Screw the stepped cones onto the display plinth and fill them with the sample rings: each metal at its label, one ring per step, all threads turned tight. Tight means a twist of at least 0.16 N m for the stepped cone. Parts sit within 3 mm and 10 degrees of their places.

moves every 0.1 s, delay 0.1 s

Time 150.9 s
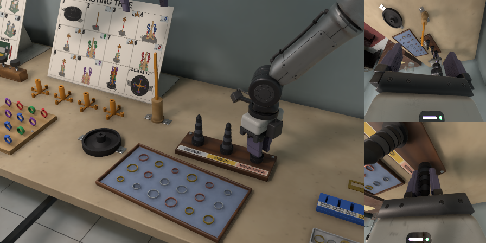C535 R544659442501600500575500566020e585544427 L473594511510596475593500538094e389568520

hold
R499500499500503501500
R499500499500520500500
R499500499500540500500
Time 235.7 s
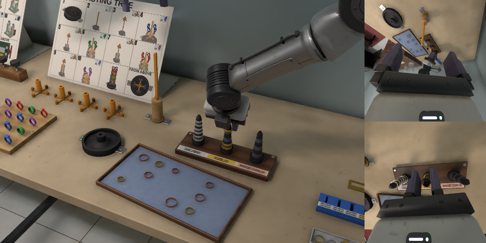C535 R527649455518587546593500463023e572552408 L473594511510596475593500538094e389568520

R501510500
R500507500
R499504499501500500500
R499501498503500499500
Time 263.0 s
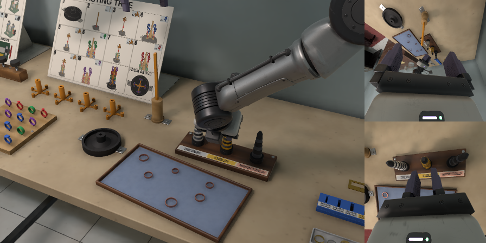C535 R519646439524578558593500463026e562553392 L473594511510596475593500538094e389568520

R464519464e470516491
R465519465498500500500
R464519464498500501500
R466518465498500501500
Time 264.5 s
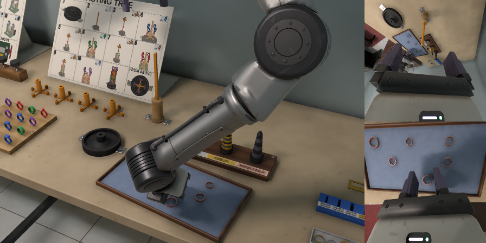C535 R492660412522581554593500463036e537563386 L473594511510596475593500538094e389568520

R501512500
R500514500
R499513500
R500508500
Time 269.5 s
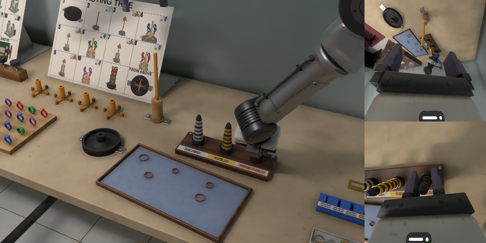C535 R545659446523580556593500463027e571550400 L473594511510596475593500538094e389568520

R500503500502500499500
hold
hold
hold
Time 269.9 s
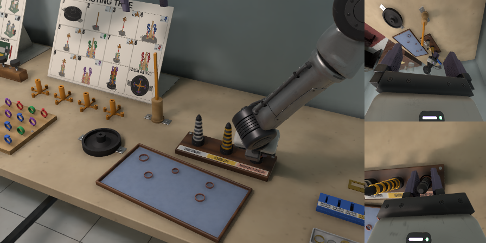C535 R545660446524578559593500463026e569552400 L473594511510596475593500538094e389568520

hold
hold
R500500500500500500510
hold
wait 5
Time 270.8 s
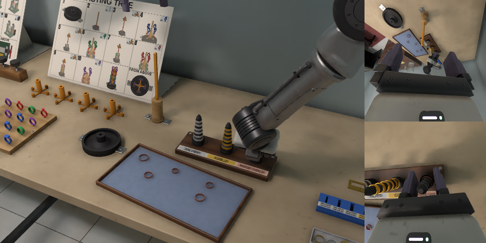C535 R545660446524578559593500463036e569552400 L473594511510596475593500538094e389568520

hold
R496499490
R491498479
R481497471
R471497472499500500497
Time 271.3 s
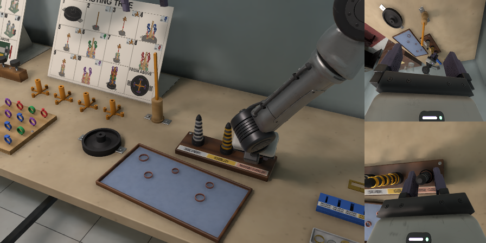C535 R543659441524578558593500463036e568551398 L473594511510596475593500538094e389568520

R459499488
R451501505
R448502514499500501500
R448502514
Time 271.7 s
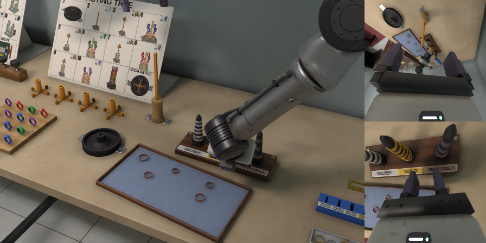C535 R524659437523578558593500463033e557558394 L473594511510596475593500538094e389568520

R449501514499500500500
R448502514499500501500
R449502514499500501500e468519509
R449502514
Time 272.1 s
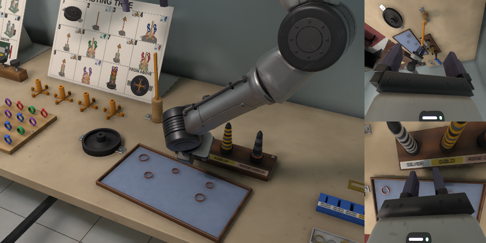C535 R501660443522580556593500463033e543566397 L473594511510596475593500538094e389568520

R449502514499500500500
R449502512498500500500
R459501510
R472500508499500501500
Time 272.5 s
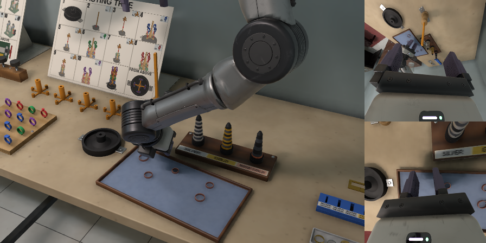C535 R482660449523580555593500463033e530572400 L473594511510596475593500538094e389568520

R487500503
hold
R500500500
hold
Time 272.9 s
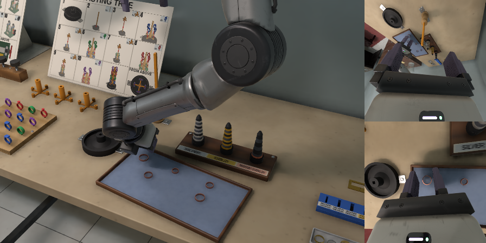C535 R474660451522581554593500463033e524573401 L473594511510596475593500538094e389568520

hold
hold
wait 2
R500506500
R500512500
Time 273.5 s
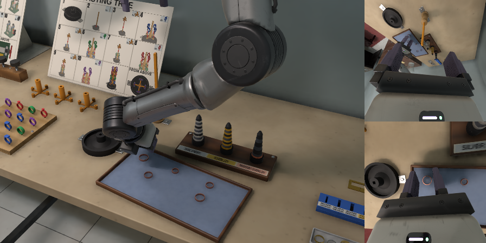C535 R474661451522581554593500463033e524573401 L473594511510596475593500538094e389568520

R499514500
R499513499
R500508500
R500503501
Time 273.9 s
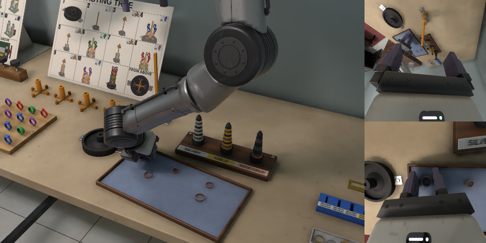C535 R474666451522581554593500463033e521575404 L473594511510596475593500538094e389568520

hold
R500500500500500500489
hold
hold
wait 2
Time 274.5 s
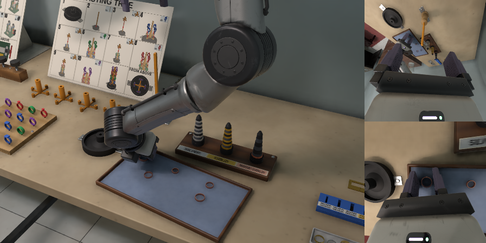C535 R474667451522581554593500463025e521575404 L473594511510596475593500538094e389568520

hold
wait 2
R506491499
R513482499
R528479498
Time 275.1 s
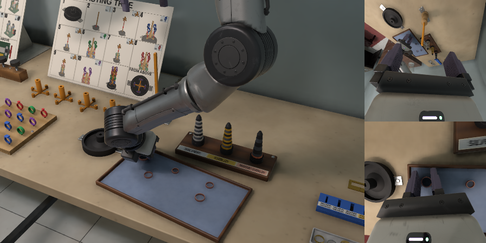C535 R475664451522581554593500463025e525573402 L473594511510596475593500538094e389568520

R539479498
R547479498
R548480497e546481494
R548482497
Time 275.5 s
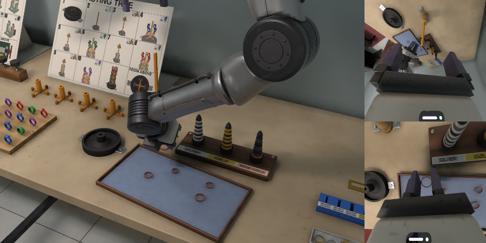C535 R490656450522581554593500463025e539568398 L473594511510596475593500538094e389568520

R549482498
R548482497
R548482498
R548482498
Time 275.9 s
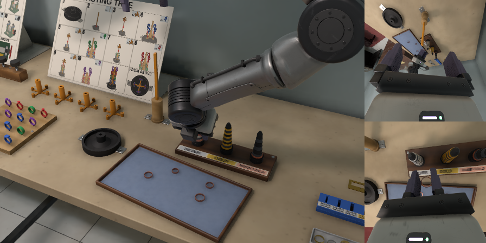C535 R511648448522581554593500463025e558558395 L473594511510596475593500538094e389568520

R549483498
R550487497
R548491497
R539495498
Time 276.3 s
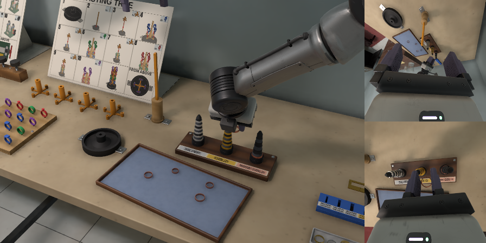C535 R535640446522581554593500463025e576541395 L473594511510596475593500538094e389568520

R527498499
R514500499
hold
hold
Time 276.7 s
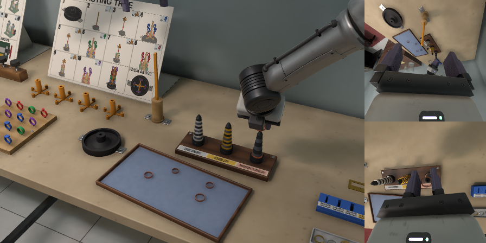C535 R545639446522581555593500463025e579537395 L473594511510596475593500538094e389568520

hold
hold
R500500500
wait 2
R500508501498500500500
R500516501496500501500
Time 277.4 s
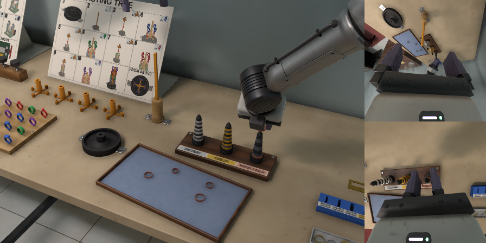C535 R545640446522581554593500463025e579537395 L473594511510596475593500538094e389568520

R500523501495500502500
R501527500493500503500
R500525501494500503500
R500519501495500502500
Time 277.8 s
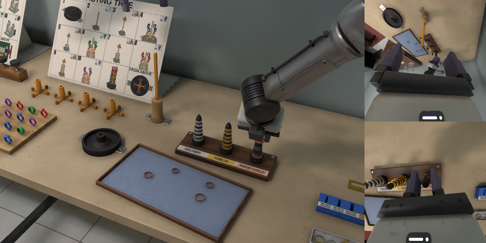C535 R545651446519586547593500463025e576544399 L473594511510596475593500538094e389568520

R500512500
R501507501
R500504499501500500500
R500502498503500499500
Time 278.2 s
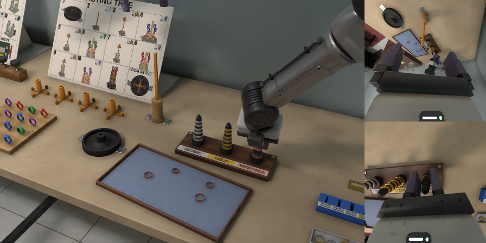C535 R545655446518588545593500463025e574546400 L473594511510596475593500538094e389568520

R500501498509500496500e492505494
R500501499514500494490
R500503499511500496490
R500505500505500498490
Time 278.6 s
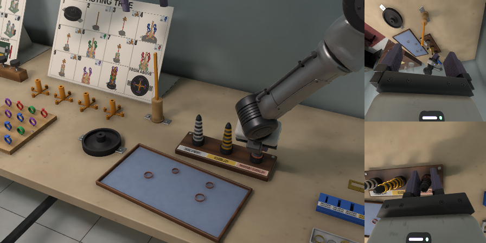C535 R545656446523579557593500463025e570549397 L473594511510596475593500538094e389568520

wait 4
R500500500
hold
hold
R500500500500500500510
hold
hold
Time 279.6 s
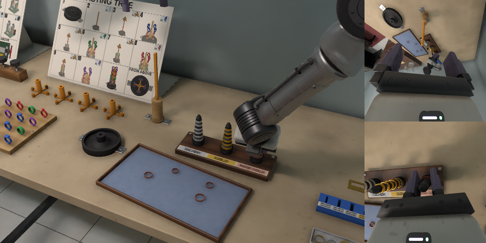C535 R545657446523578558593500463024e569550397 L473594511510596475593500538094e389568520

hold
hold
hold
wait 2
R497499492
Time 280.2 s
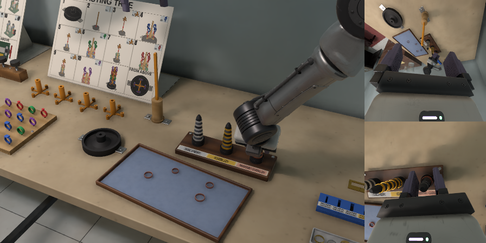C535 R545657446523578558593500463034e569550397 L473594511510596475593500538094e389568520

R493498483
R487497470
R482497464500500500497
R472501466
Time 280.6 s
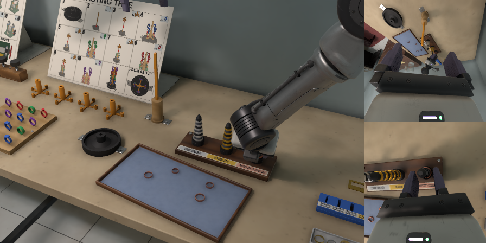C535 R542656439523578558593500463034e568549394 L473594511510596475593500538094e389568520

R464505472499500501500
R459506476498500501500
R459506477498500500500
R459507477498500501500
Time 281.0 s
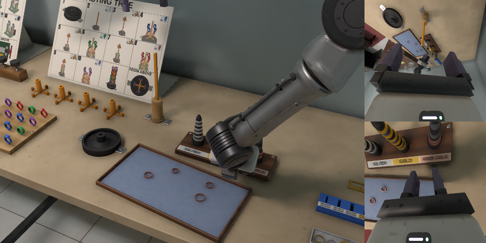C535 R528657426523579557593500463031e560552388 L473594511510596475593500538094e389568520

R461507478498500501500
R470505483
R479503488499500500500
R490501495
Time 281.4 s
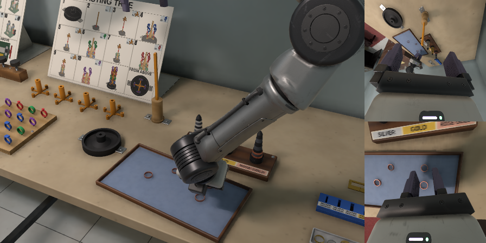C535 R510660416522580555593500463031e547557384 L473594511510596475593500538094e389568520

hold
hold
hold
hold
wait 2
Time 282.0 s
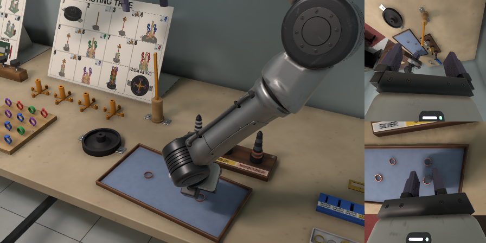C535 R509660416522581555593500463031e547557384 L473594511510596475593500538094e389568520

R500507500
R500513500
R499514500
R500513500
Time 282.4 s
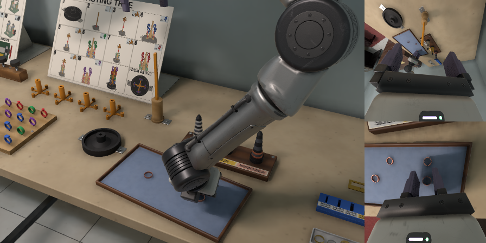C535 R509665416522581555593500463031e544559385 L473594511510596475593500538094e389568520

R500508500
R500503500
hold
R500500499499500500489
hold
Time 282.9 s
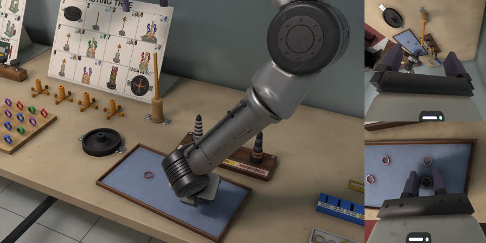C535 R508667416522581555593500463031e543561386 L473594511510596475593500538094e389568520

hold
hold
hold
hold
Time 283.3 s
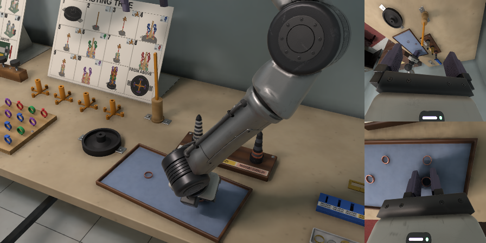C535 R508667415522581554593500463023e543560386 L473594511510596475593500538094e389568520

R503490503
R508480507e520489499
R519474515
R528471524
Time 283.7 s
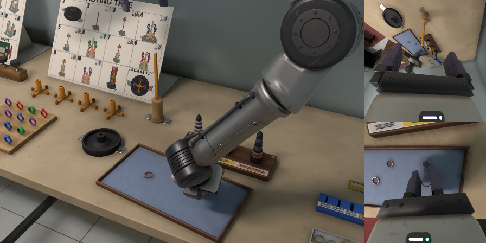C535 R511661417522581554593500463023e547558385 L473594511510596475593500538094e389568520

R533470528
R534471528
R534472529
R534473530
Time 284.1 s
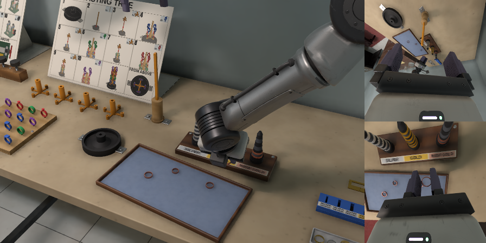C535 R525648429522581554593500463023e563549387 L473594511510596475593500538094e389568520

R536479531
R536485531
R530492526
R522497519
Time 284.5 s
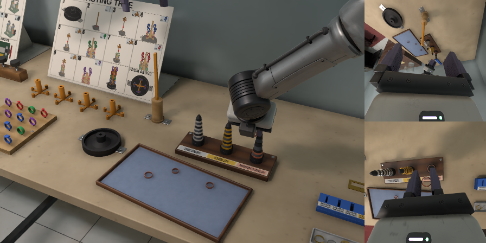C535 R542639443522581554593500463023e577538393 L473594511510596475593500538094e389568520

R511500509
R504500503
hold
hold
